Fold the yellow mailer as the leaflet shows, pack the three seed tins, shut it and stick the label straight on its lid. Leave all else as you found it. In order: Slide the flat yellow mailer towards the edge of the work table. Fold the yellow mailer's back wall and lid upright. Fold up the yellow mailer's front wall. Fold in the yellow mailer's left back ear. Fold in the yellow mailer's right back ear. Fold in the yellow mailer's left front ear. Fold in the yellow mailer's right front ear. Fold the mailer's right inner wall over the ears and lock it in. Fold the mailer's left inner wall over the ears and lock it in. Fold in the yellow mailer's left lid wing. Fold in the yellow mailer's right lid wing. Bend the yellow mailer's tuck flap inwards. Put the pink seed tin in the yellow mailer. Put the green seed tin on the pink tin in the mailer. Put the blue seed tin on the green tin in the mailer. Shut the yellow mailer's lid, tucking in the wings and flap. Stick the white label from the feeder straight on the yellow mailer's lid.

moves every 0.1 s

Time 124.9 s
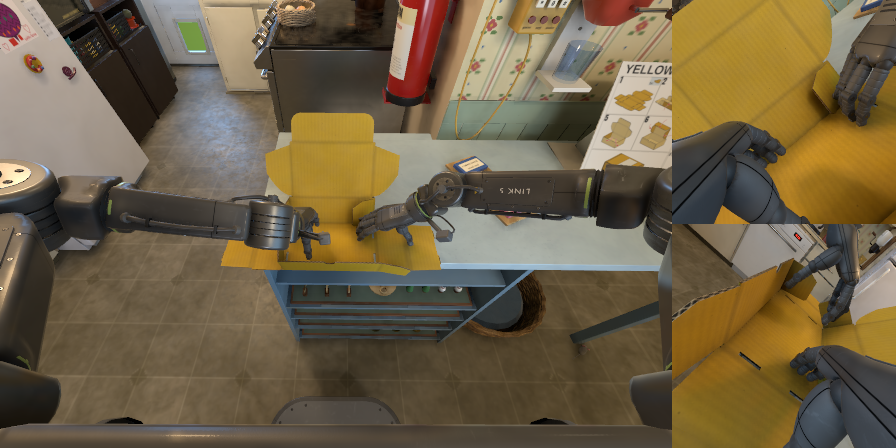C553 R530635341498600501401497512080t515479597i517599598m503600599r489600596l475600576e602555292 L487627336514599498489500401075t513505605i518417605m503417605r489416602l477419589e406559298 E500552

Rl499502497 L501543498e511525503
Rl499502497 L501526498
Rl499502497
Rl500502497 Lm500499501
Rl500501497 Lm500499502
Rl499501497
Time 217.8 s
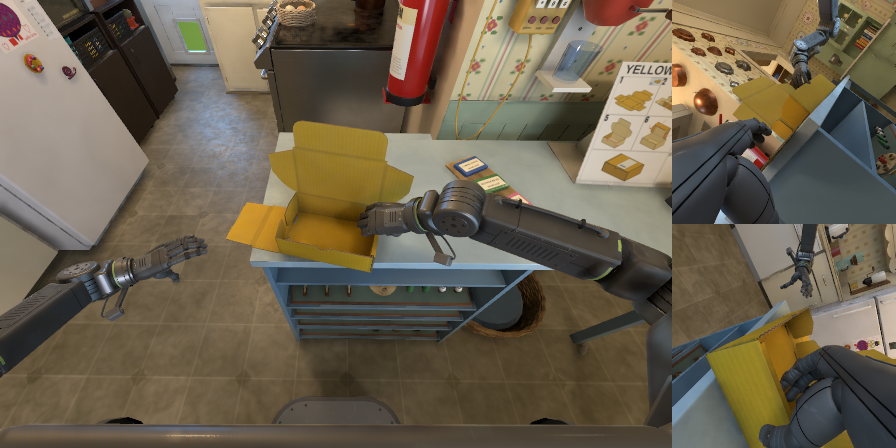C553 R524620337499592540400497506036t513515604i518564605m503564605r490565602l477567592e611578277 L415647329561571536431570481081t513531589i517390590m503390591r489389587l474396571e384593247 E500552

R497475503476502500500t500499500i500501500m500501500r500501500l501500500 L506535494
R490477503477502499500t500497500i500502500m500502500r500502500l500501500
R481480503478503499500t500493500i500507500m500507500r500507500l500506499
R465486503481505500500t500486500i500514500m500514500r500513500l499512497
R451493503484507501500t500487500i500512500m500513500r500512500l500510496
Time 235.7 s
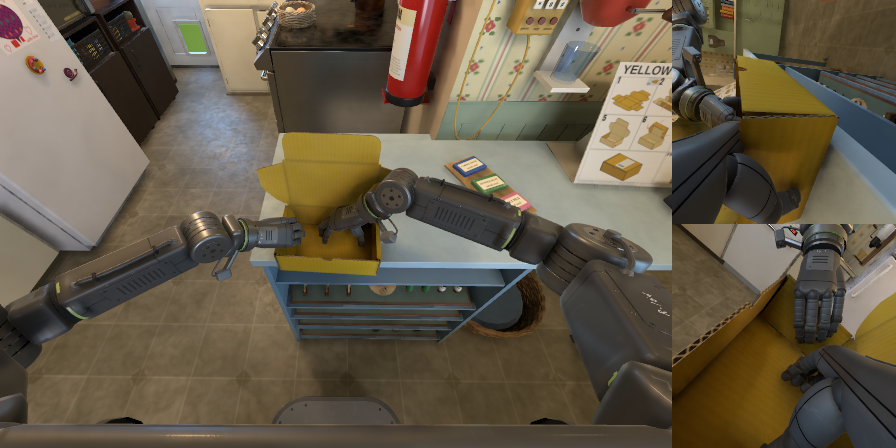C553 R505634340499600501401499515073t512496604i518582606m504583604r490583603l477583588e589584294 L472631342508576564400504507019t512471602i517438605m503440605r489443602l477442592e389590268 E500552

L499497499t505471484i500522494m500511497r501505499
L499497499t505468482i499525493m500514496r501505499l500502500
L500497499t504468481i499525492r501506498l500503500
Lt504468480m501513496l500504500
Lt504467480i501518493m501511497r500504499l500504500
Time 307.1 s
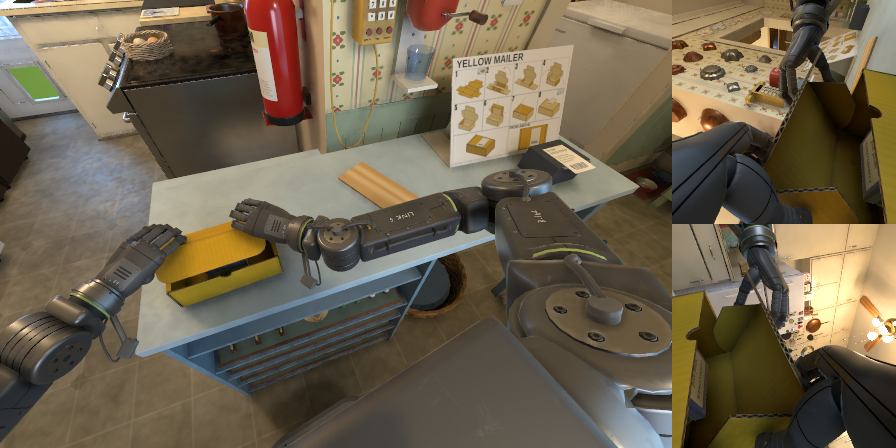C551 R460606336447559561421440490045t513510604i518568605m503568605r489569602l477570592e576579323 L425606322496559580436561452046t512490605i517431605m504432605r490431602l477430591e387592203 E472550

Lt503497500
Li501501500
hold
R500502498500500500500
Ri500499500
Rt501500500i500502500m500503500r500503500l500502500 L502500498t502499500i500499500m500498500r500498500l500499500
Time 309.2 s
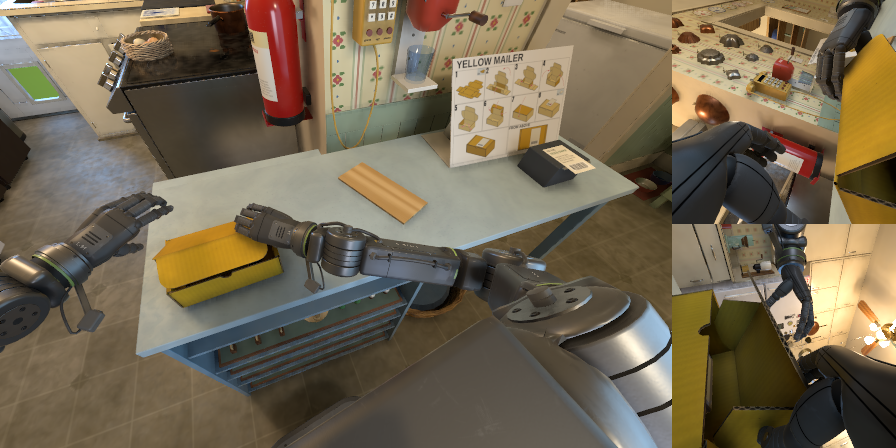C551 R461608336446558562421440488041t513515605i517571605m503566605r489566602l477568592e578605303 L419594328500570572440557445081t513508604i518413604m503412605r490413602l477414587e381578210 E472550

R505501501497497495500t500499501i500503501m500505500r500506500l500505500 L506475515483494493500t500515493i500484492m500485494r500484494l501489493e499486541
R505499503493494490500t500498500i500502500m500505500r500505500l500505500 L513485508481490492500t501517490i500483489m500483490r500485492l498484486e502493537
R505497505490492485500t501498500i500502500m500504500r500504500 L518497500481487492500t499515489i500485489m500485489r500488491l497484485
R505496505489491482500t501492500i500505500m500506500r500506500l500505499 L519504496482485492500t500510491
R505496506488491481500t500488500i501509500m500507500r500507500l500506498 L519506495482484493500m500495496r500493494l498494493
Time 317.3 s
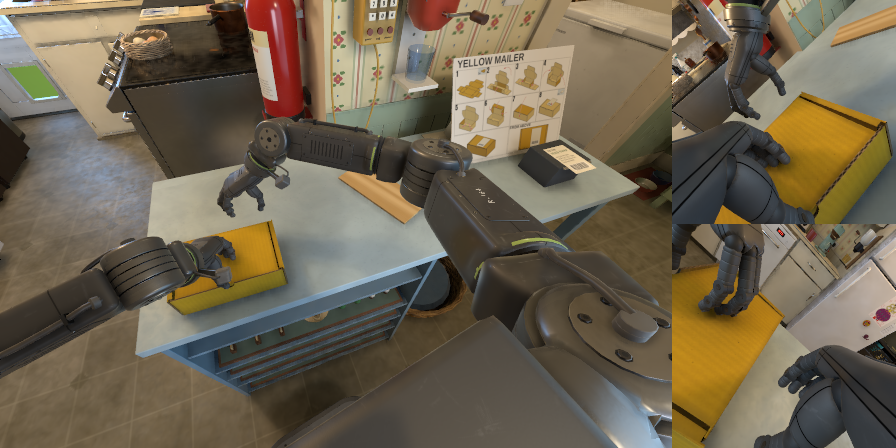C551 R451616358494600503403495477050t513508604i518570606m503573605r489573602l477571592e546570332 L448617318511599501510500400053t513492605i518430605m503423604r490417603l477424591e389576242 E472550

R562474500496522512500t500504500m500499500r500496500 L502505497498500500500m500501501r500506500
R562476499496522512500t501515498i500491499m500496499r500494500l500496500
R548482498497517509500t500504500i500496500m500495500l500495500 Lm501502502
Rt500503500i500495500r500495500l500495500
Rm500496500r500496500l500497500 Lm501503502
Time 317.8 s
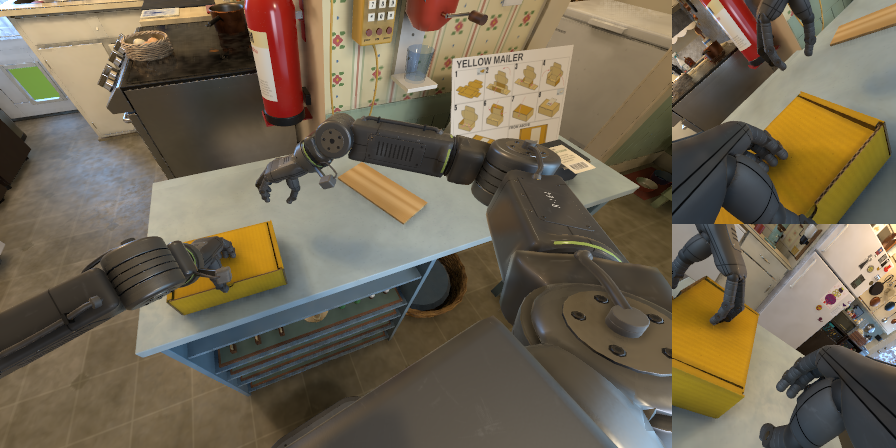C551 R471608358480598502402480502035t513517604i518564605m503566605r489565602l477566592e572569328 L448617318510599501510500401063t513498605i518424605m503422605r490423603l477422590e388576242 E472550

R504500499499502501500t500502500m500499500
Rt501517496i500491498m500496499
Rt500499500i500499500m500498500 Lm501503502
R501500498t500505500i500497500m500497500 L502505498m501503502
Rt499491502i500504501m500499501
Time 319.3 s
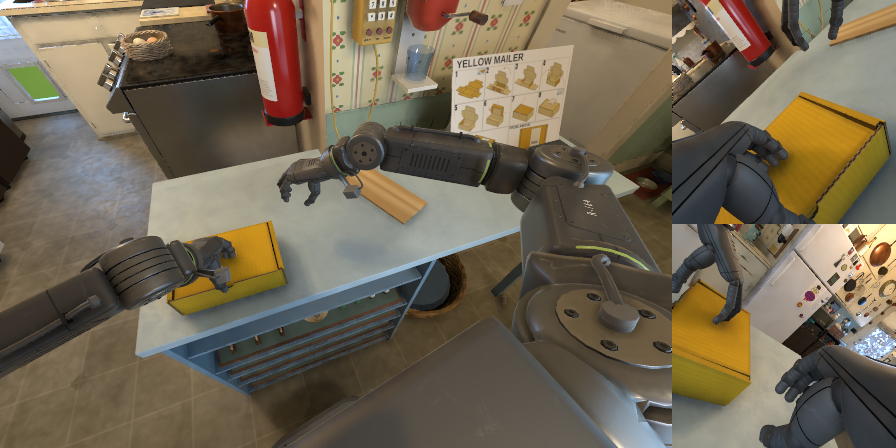C551 R483607355472596506405471515032t512517604i518561605m503562605r489563602l477564592e585568322 L448617318511599501510500400062t513498605i518424605m504422605r490423603l477422590e388576242 E472550

R570498476503520515500
R567498476502519515500
R549499480502513511500 Lm500504501
Lm500504502
R511501493500503503500 Lm500505502
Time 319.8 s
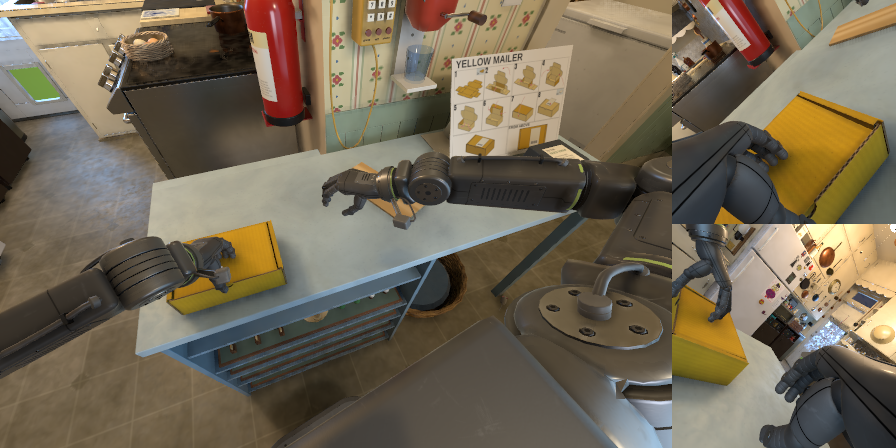C551 R502606349459590516415456531032t512517604i518561605m503562605r489563602l477564592e607559304 L447618318510599501510500400063t513498605i518424605m503421604r490423603l477422590e388576242 E472550

hold
R500501497 L501506498
Lm500505502
hold
R500501498 L501505497m501505502
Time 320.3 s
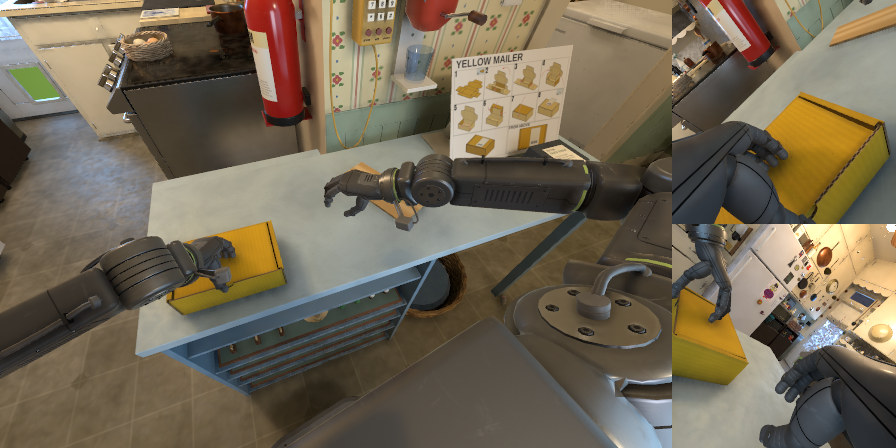C551 R503606349459590515416456532032t512517604i518561605m503562605r489563602l477564592e608558302 L448617318510599501510500400062t513498605i518424605m503423605r490423603l477422590e388576242 E472550

R507502500501501501500 L501502497
R514503502502503503500 L501498497
R521503503502504504500 L501494497
R525503504503505505500 L501490497
R527503504503505505500 L501486498m500501499e500487507
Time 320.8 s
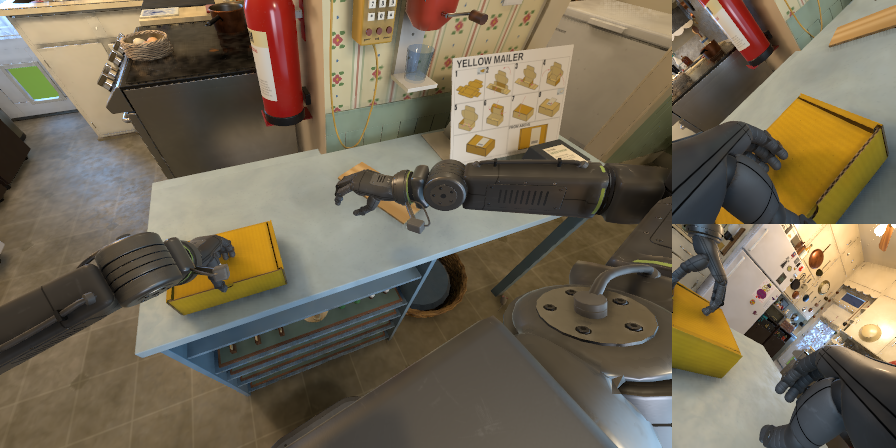C551 R509606350456588519419452534032t512517604i518561605m503562605r489563602l477564592e611556298 L448615317511599500510499400060t513498605i518424605m504427607r490423603l477422590e388575242 E472550

R524503504503505504500 L500487498m500497499e500487507
Le500489506
Lm500497499
hold
hold
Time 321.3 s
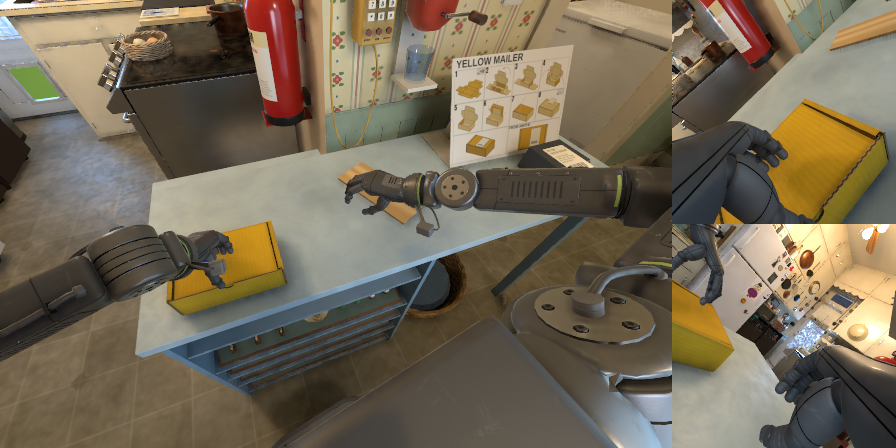C551 R513607351454586522422449536032t512517604i518561605m503562605r489563602l477564592e613553295 L448613317511599499510498400062t513498605i518424605m504424605r490423603l477421590e387572243 E472550

hold
hold
R502501498
hold
R502500497
R505500497500500501500e495507507 L498500498500501500500t500497500i500505500m500504500r500503500l500507501
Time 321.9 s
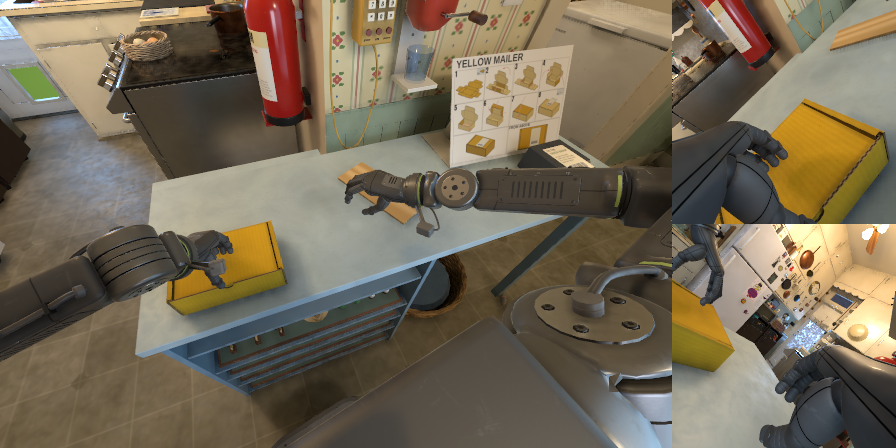C551 R513606351454586522422449536032t512517604i518561605m503562605r489563602l477564592e613553295 L448613317511599499510498400062t513498605i518424605m504423605r490423603l477422590e387572243 E472550

R515500500501501503500e499505501 L492497496501504501500t500492500i500510500m500510500r500508500l500513501
R526501503502503504500 L485493494502507501500t500489500i500513500m500512500r500511500l500514501
R534503506503505506500e510534477 L479491492503509501500t500490500i500512500m499512500r500511500l499506500e490492481
R538505507504506507500 L477489492503510501500t500490500i500505500m499505500r500511499l500505500
R545509509505508509500 L470486490504513501500t500492500i500504500m500505500r500506499
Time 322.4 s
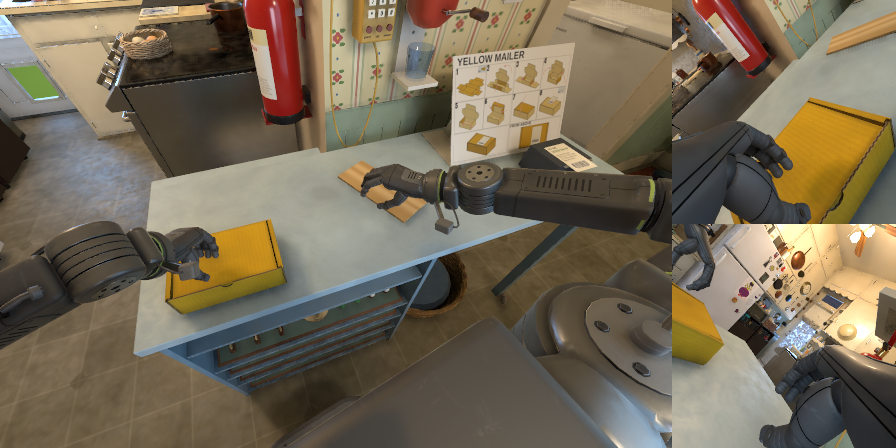C551 R523604353452584527425445537032t512517604i518561605m503562605r489563602l477564592e617554287 L442608316510600501500501400033t513484605i518439605m503438605r490439602l477437592e384569238 E472550

R554516513505510512500 L461484488505518502500t500497499r500504500l500503500
R563517516506512515500 L452480486506521502500t500499499i500501500m500501500
R566515515506512516500 L447477484506523503500t501488497i499507499m500503499
R567512514507512515500e480571463 L445475484507524502500t500498500i500501500m500501500
R570511515507513514500e473566471 L445475484507524502500t500492499i500505499m500503500
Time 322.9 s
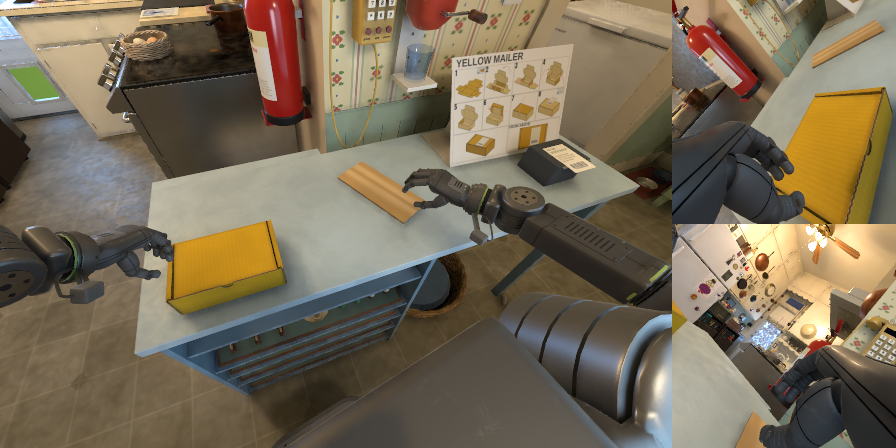C551 R548609361444572542442430542032t512517604i518561605m503562605r489563602l477564592e618580266 L423601311508600506472508404021t513476603i518444605m503441605r490441602l477439592e377562220 E472550

R572511516507513514500 L445475485507524502500t499505502i500497501m500500501
R572511516507513514500 L445475485507524503500t499504501
R573511517507513514500 L457480487506519502500
R574510517507514514500 L473487491i500499500
R574509517507514513500
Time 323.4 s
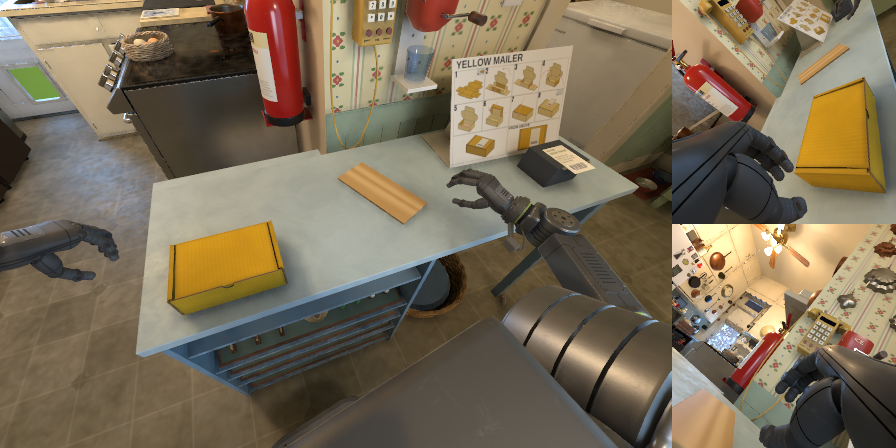C551 R576613368440556557464417543032t512517604i518561605m503562605r489563602l477564592e607600259 L406594307508599511449514415026t512480605i517441606m503442605r490441602l477439592e376559208 E472550

R574509517507514513500e484516527
R559507513506511511500e489510527 L500500498500501500500
R538504508504508507500
hold
L500501498
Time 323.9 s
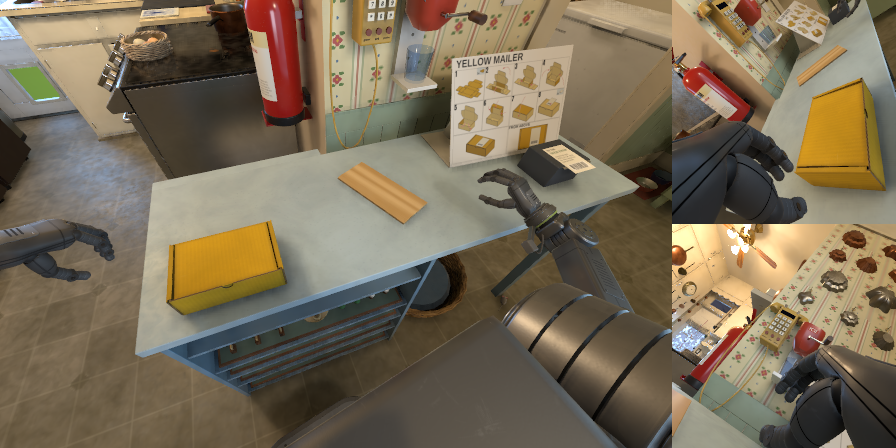C551 R593615372442546567478412541032t512517604i518561605m503562605r489563602l477564592e603604264 L406593307508599511448514416026t512480605i517441606m503442605r490441602l477439592e376559207 E472550

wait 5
L500501498
hold
hold
L500501498 B500499500
B499492498
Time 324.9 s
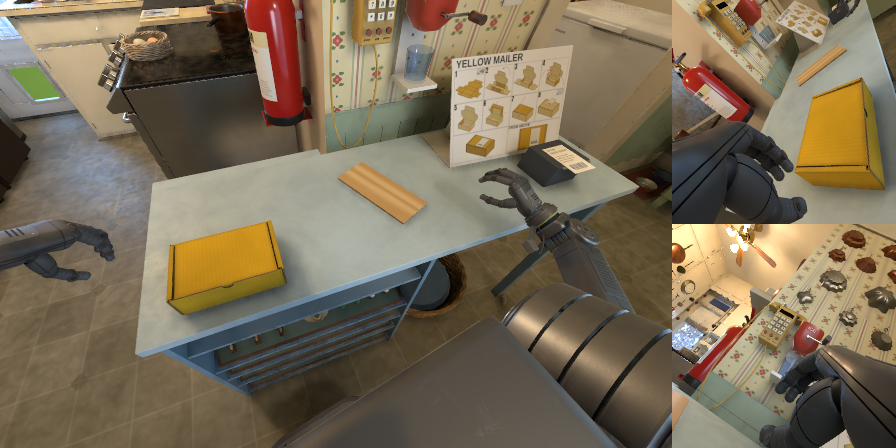C551 R594614372442546568478412541032t512517604i518561605m503562605r489563602l477564592e603604264 L406594307508599511448514416026t512480605i517441606m503442605r490441602l477439592e376559208 E472550

B499481494
B498468491
L505499501500500501500 B497458487
B496448485
B495441483
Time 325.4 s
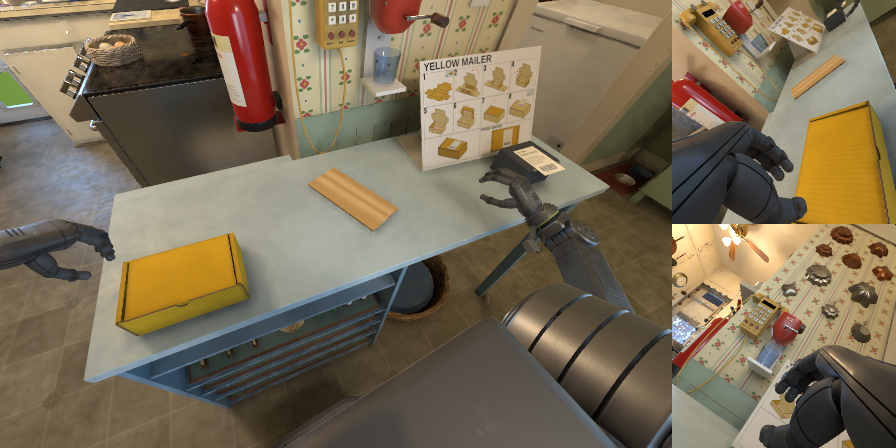C551 R594614372442546568478412541032t512517604i518561605m503562605r489563602l477564592e601604263 L406594307508599511448514416026t512480605i517441606m503442605r490441602l477439592e374559206 E472550

B494436482
B494435480
L502500498 B495435480
B495438482
R499500499 B495443484
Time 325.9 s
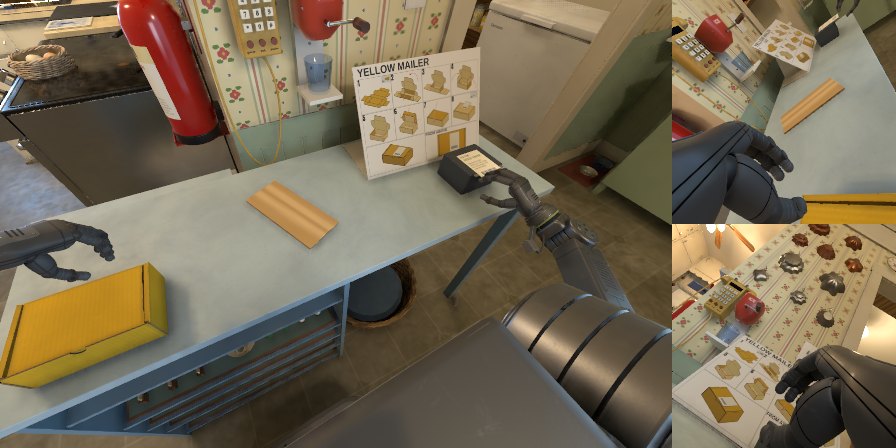C551 R593615372442546568479412542032t512517604i518561605m503562605r489563602l477564592e600604262 L406594307507599511448513416026t512480605i517441606m503442605r490441602l477439592e373559205 E472550

B496450486
B497460488
B498471491
B499483495
hold
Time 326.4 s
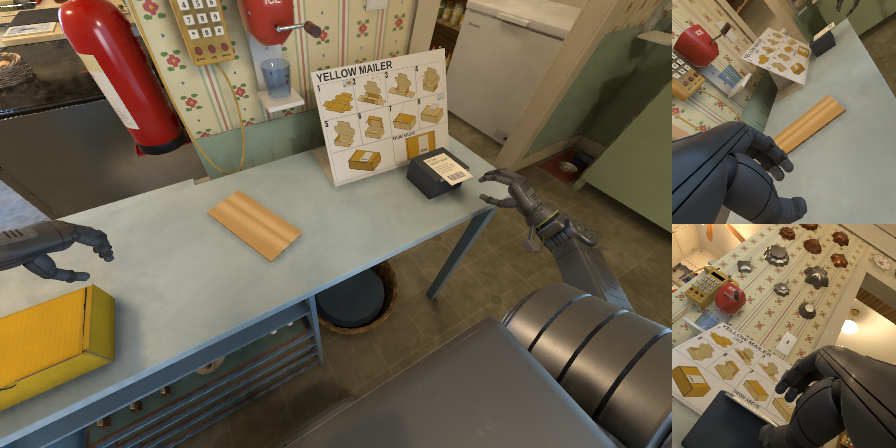C551 R593615372442546568479412541032t512517604i518561605m503562605r489563602l477564592e602604263 L405593307507599511448513416026t512480605i517441606m503442605r490441602l477439592e375559207 E472550

hold
hold
hold
hold
hold
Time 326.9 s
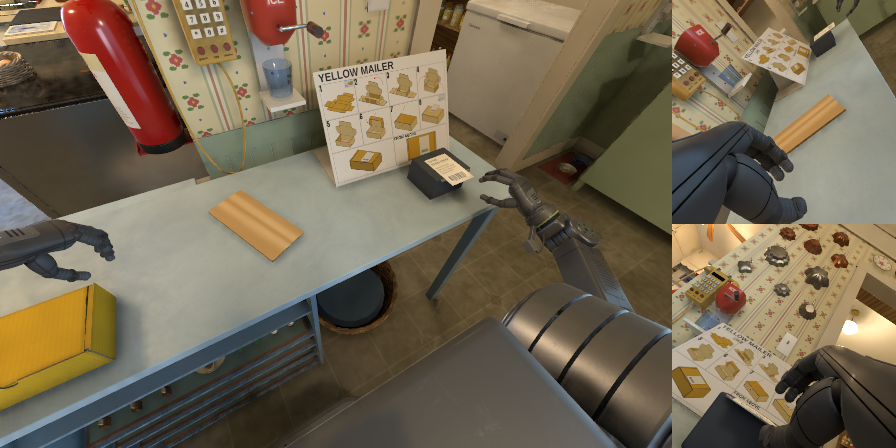C551 R594615372442546568479412541032t512517604i518561605m503562605r489563602l477564592e603604264 L406594307508599511448514416026t512480605i517441606m503442605r490441602l477439592e376559207 E472550

hold
hold
L501501498
R500500498 L501501498
hold
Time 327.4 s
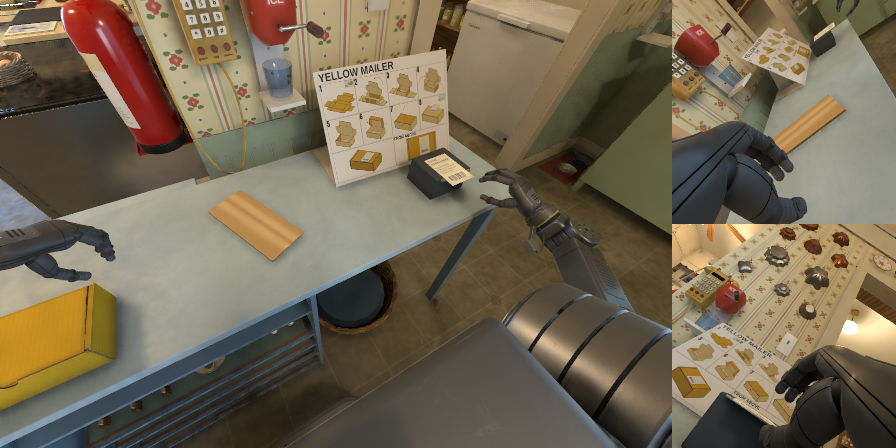C551 R594614372442546568478412541032t512517604i518561605m503562605r489563602l477564592e603604264 L406594307508599511448514416026t512480605i517441606m503442605r490441602l477439592e376559207 E472550

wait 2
E501500
E515499
E542496
E572494
E590493
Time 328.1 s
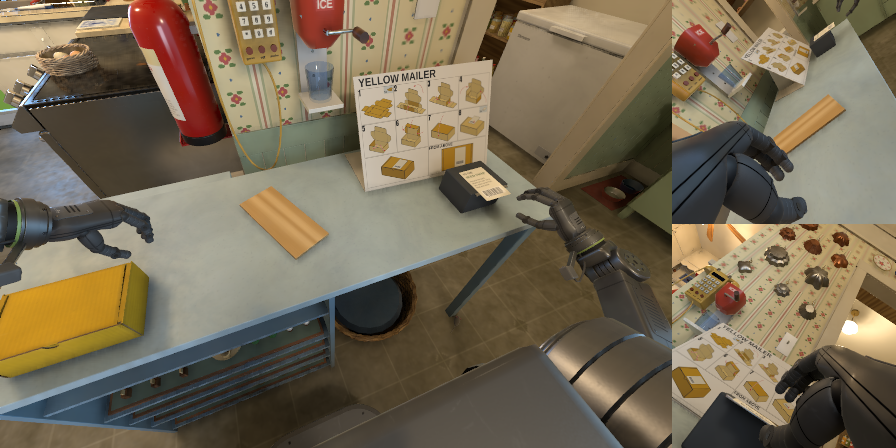C550 R617615353455546577486412545032t512517604i518561605m503562605r489563602l477564592e607604245 L420594322510599510434514426026t512480605i517441606m503442605r490441602l477439592e374559229 E482549

E586493
E561495
hold
hold
hold
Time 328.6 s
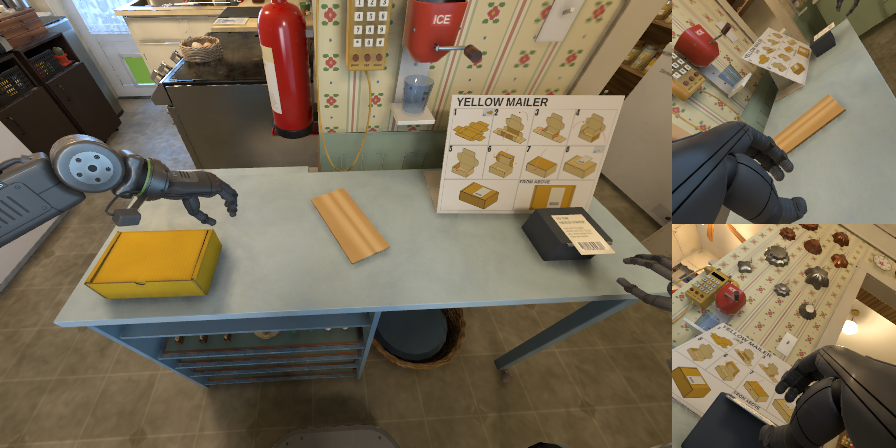C549 R644615319477546586498412547032t512517604i518561605m503562605r489563602l477564592e606605216 L446594339512599507417514446026t512480605i517441606m503442605r490441602l477439592e377559262 E497548

hold
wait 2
R496508518
R493515535t500503500i500497500m500497500r500497500l500497500
R492516543t501508499i500496499m500498499l500496500
R494510538t500502500i500498500m500498500r500498500l500498500
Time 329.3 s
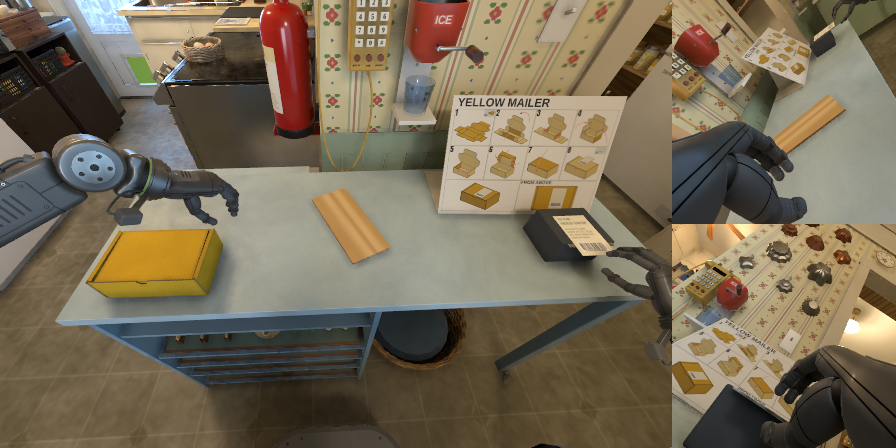C549 R643619328476545586498411546025t513521604i518558605m503559605r489560602l477561592e607607223 L446594340512599507417514446026t512480605i517441606m503442605r490441602l477439592e377559262 E497548

R496504526499500500500t500501500r500495500l500496500
R498500516t501508498i500495499m500497499r500496500l500496500
Rt500501500i500498500m500498500r500498500l500498500
R499500503t500504500i500497500m500498500r500499500l500499500
Rt501513496i500493498m500496499
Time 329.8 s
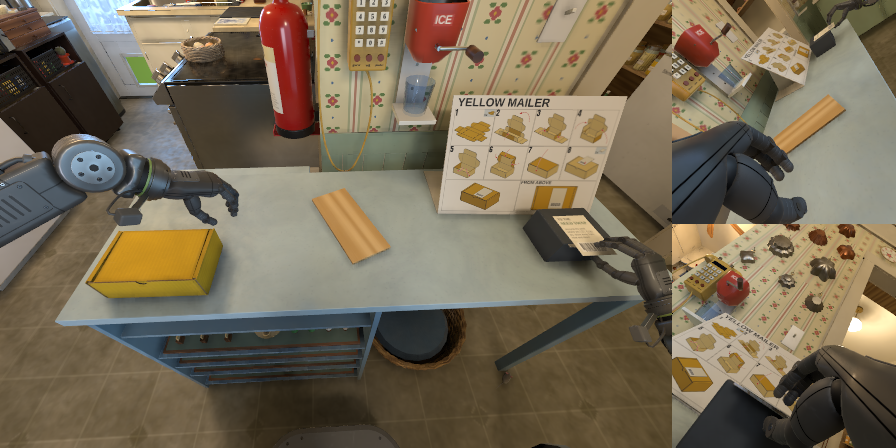C549 R642619334476546585498412547018t513525604i518555605m503557605r489556602l477558592e607607229 L446594340512599507417514446026t512480605i517441606m503442605r490441602l477439592e377559262 E497548

Rt500502500i500497500m500496500r500497500l500497500
Rt499500502i500498501m500496501r500495500l500495500
Rt499496503i500499502m500497501r500495500l500495500
Rt500501501i500496500m500495500r500495500l500495500
Rt500505500i500494500m500494500r500495500l500495500
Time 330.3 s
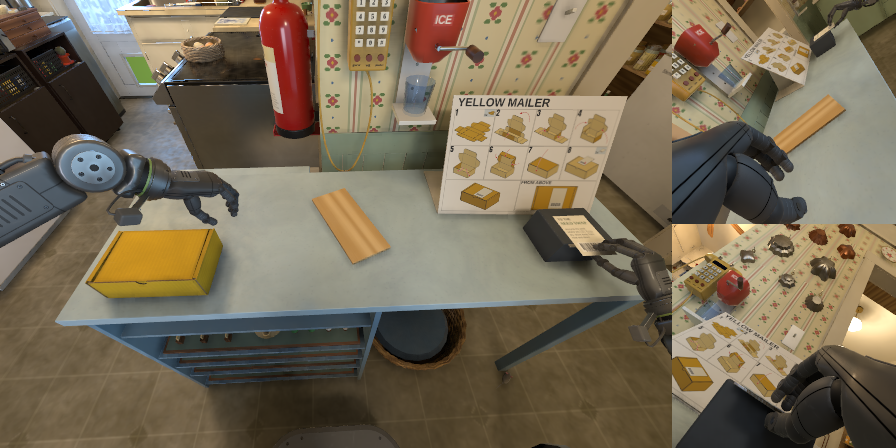C549 R642619334476546585498412547008t513529605i518549605m503550605r489550602l477552592e607607229 L446594340512599507417514446026t512480605i517441606m503442605r490441602l477439592e377559262 E497548

Rt500506500i500494500m500495500r500495500l500495500
Rt500505500i500494500m500495500r500495500l500495500
Rt500505499i500495499m500498499r500499500l500494500
Rt501513495i499493497m500496498r500497499l500495500
Rt503524489i499488494m500493496r501495498l500496500
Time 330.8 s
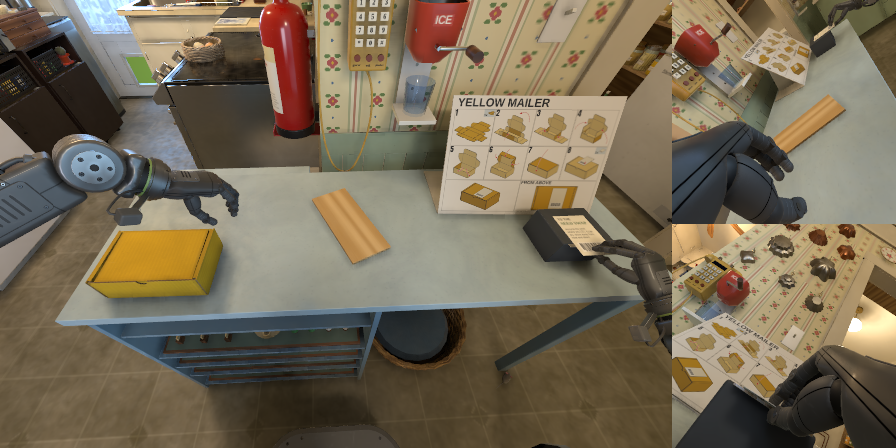C549 R642619334476546586498412547000t513534604i518545606m503548606r489547603l477543592e607607229 L446594340512599507417514446026t512480605i517441606m503442605r490441602l477439592e377559262 E497548

Rt504528485i498484492m501490495r501494497
Rt504525486l501498499
Rm501489495l501497499
Ri496484492
Rl500498499
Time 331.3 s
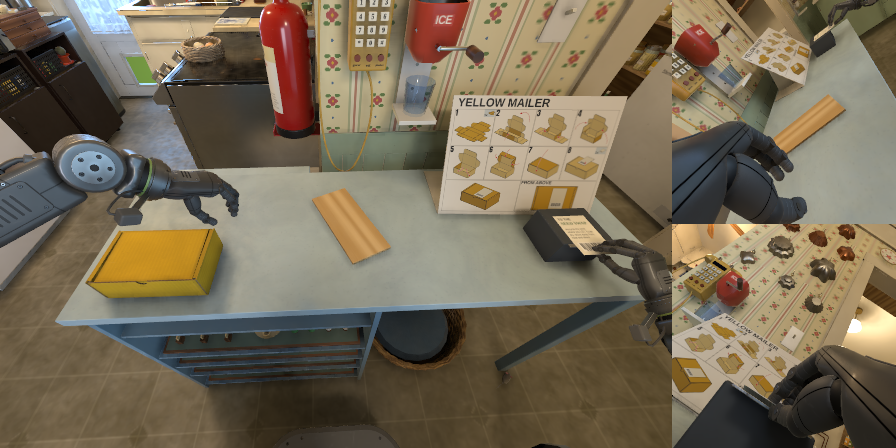C549 R643619334477546586498412547000t513536603i519544605m504547606r489546602l477542592e608607229 L447594340512599507417514446026t512480605i517441606m503442605r490441602l477439592e377559262 E497548

Rl501498499
hold
hold
R499491500496500501500
R499479503493500500500
R498468507489500500500e519478499
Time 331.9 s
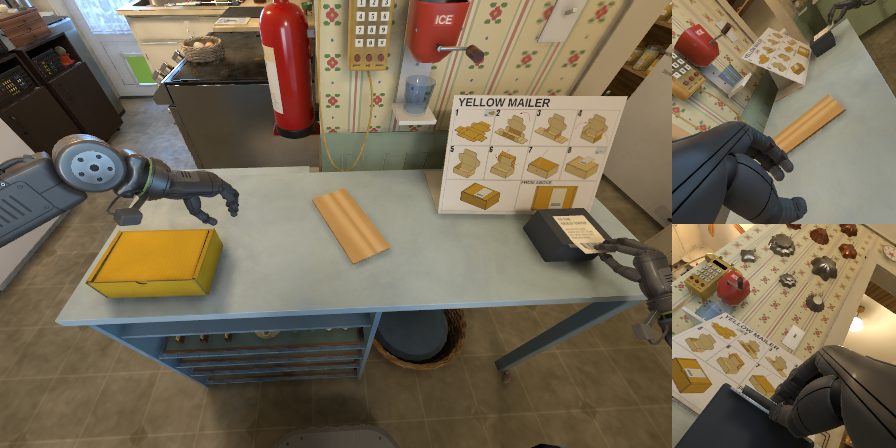C549 R642617334477548584498413549000t513536603i518544605m504545605r490545602l477542592e609606228 L446594340512599507417514446026t512480605i517441606m503442605r490441602l477439592e377559262 E497548

R498462510488500500500t503524487m500493496e522473502
R498461514487500500500t503523488r500499500e524469507
R497462517487500500500e524468515
R496465522486500500500e519475525
R496466523485500499500e512484534
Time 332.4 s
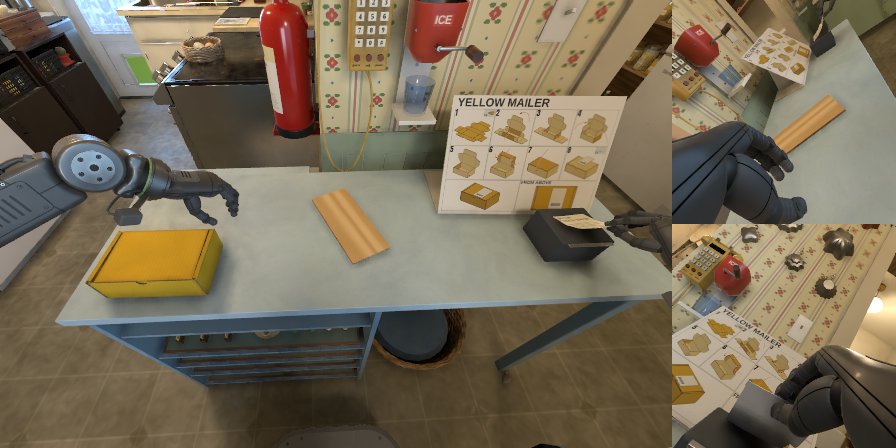C549 R642603340476562575498423563000t513538603i518545605m503546605r490542601l478540591e616595227 L446594340512599507417514446026t512480605i517441606m503442605r490441602l477439592e377559262 E497548

R498465518486500499500t503521489m501491495r500499500l499501500
R499463510488501499500e518468520
R499471503492501500500e517468512
Re512476509
hold
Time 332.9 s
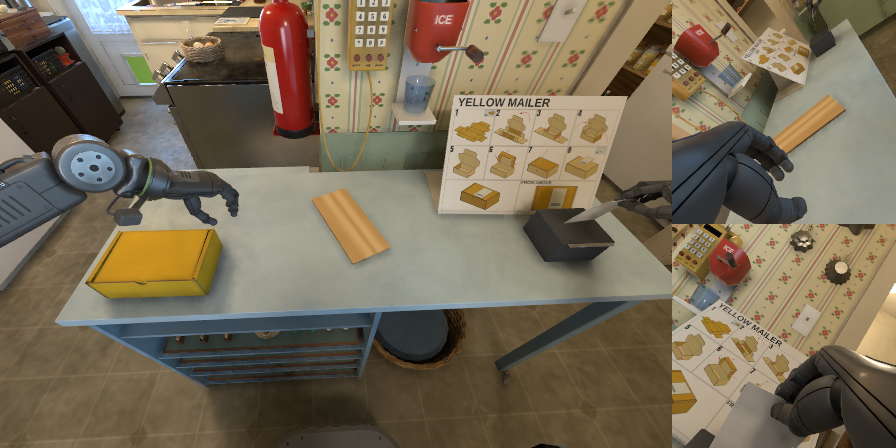C549 R642592345477572565497433574000t513538603i518545605m504546605r490541601l477541591e621587231 L446594339512599507417514446026t512480605i517441606m503442605r490441602l477439592e377559262 E497548

hold
hold
hold
hold
Rt503520490i499483491r500499500
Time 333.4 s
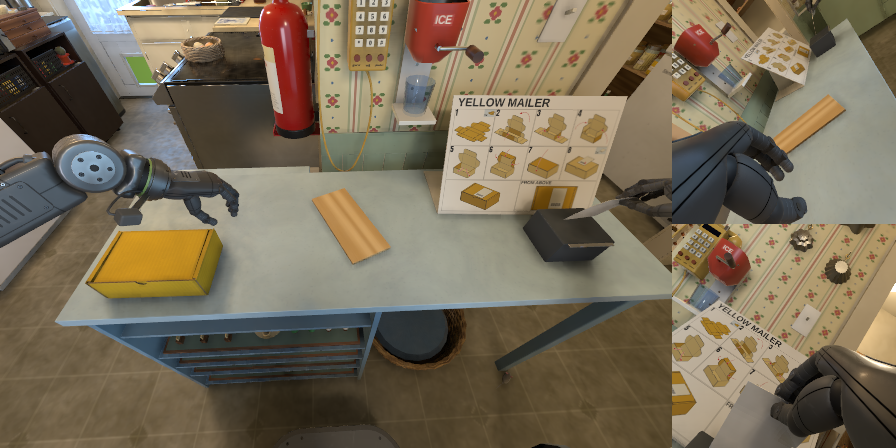C549 R642592345477573565497433574000t513538603i518545605m504546605r490541601l477541591e622586231 L446594339512599507417514446026t512480605i517441606m503442605r490441602l477439592e377559262 E497548

R497500497
hold
R497499497
hold
hold
hold
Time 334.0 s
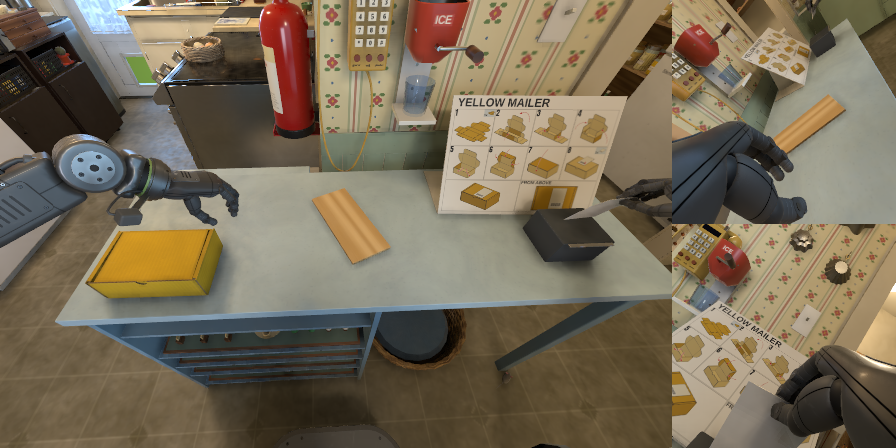C549 R642591345477573565497433574000t512538603i516545605m504546605r490540601l477541591e622586231 L446594339512599507417514446026t512480605i517441606m503442605r490441602l477439592e377559262 E497548

hold
R476495494501498500500e505488498 L499514498
R454490491501497500500e508479487 L498525498
R434487487501496500500e509474481 L497525497
R425485486501495501500 L497517497501499500500
R423485485501494501500
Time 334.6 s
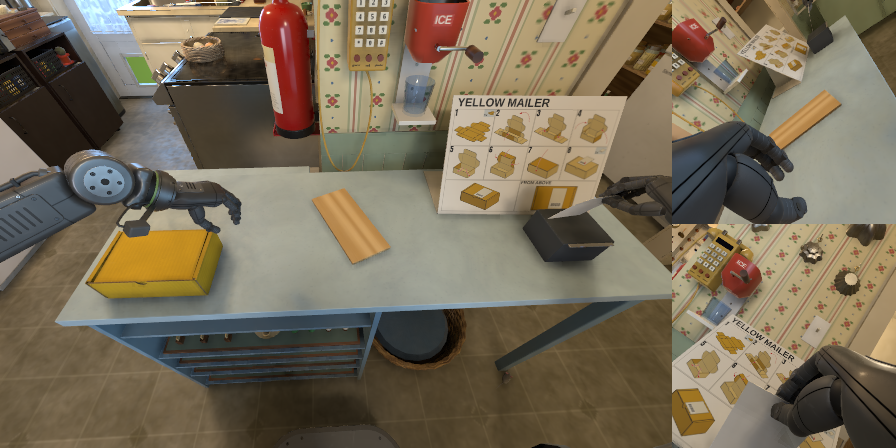C549 R627588343476572565495433574000t512538603i516545605m504546605r490540601l477541591e623581223 L446601339512599507417514446026t512480605i517441606m503442605r490441602l477439592e377561261 E497548

R425485486501494501500
R438490489
R453494492502497501500
R466498495
R476500496502500501500t503519491i500482491m500490495r500499500
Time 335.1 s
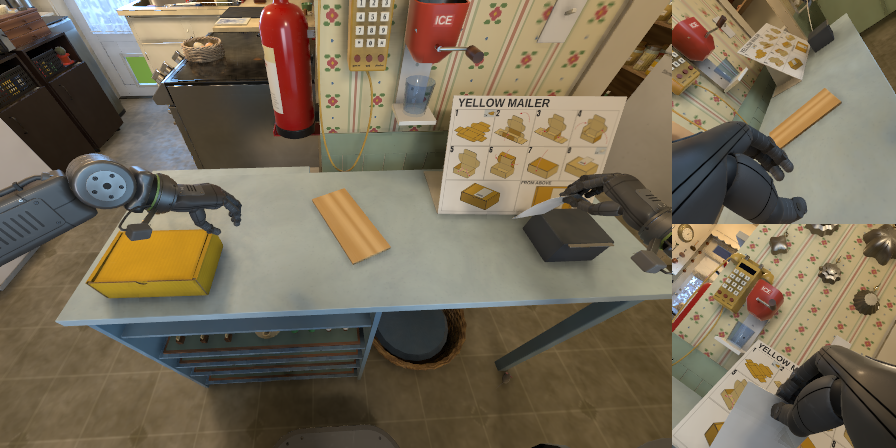C549 R605584340473572565492432573000t512538603i516545605m504546605r490540601l477541591e625572217 L446601339512599508417514446026t512480605i517441606m503442605r490441602l477439592e377561261 E497548

R480501497
R476500496502498501500e511452521
R473500497503498501500e511449528 Le506505512
R460502498504498501500e510450536 Le506506512
R447505499504500501500e508463544 Le506506512
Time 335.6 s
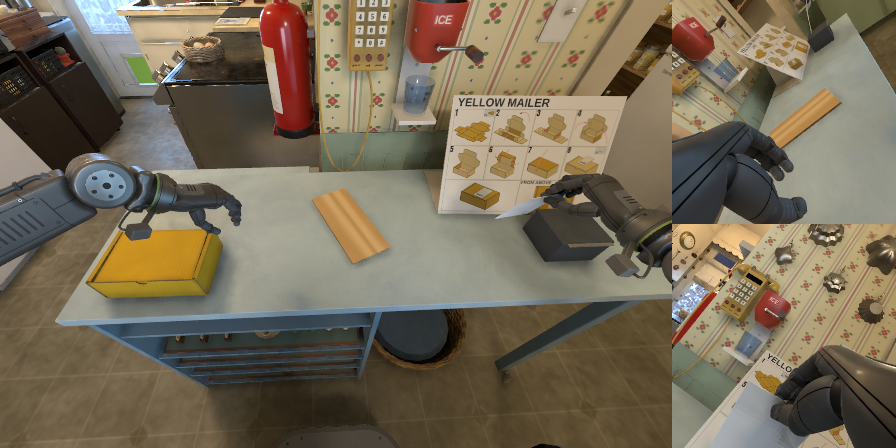C549 R595584339472569567492429570000t512537603i517544605m502545605r490540601l477541591e628557219 L446601339512599508417514446026t512480605i517441606m503442605r490441602l477439592e377562261 E497548

R435508499504502501500e505480551
R428510497504503500500
R425510496504503500500
R424509495504502500500
R424507495505502500500
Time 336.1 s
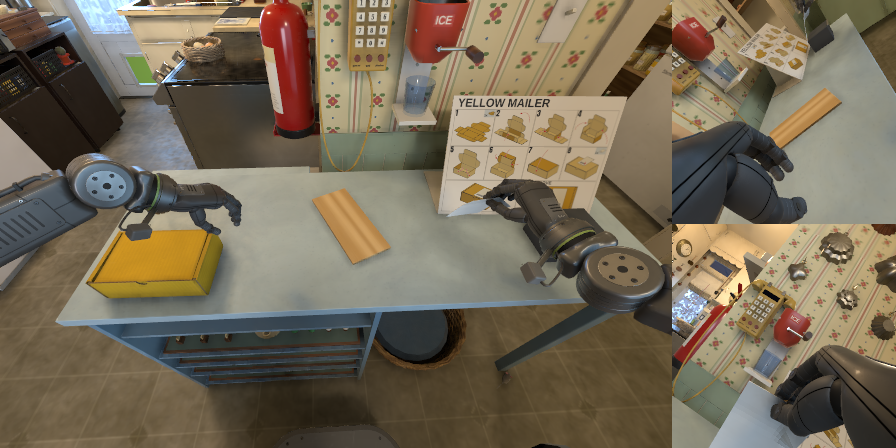C549 R569586340473564572494425566000t512537603i517544605m502545605r490540601l477541591e629553235 L446601339512599508417514446026t512480605i517441606m503442605r490441602l477439592e377562261 E497548

R424506495505501500500
R423506495505501500500
R423506496505501501500
R422506496506502501500
R422506496506502501500
